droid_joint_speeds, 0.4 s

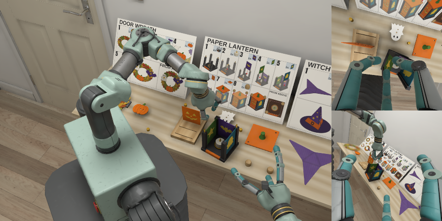R joints 14 47 4 121 -81 73 -150, 419 -184 311, 26 96 -7, 96 -27 -8, 142, tips 0 -82 147, 71 41 147, -71 41 147. L joints 92 43 -97 123 -142 108 34, 472 207 167, 26 12 -96, 95 -22 23, 30, tips 0 23 147, 20 -12 147, -20 -12 147. Torso joints 388. Base. Camera -61 -661 1312, 25 62 -74, 89 -46 -8

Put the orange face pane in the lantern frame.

[0.00, 0.00, 0.00, 0.00, 0.00, 0.00, 0.00, 0.00, 0.000, 0.000, 0.000, 0.000, 0.000, 0.000, 0.000, 0.000, 0.000, -0.12, 0.26, 0.18, -0.08, 0.19, 0.03, 0.30, 0.79, 0.000, 0.000, 0.000, 0.000, 0.000, 0.000, 0.000, 0.000, 0.000, 0.000, 0.000, 0.000, 0.000]
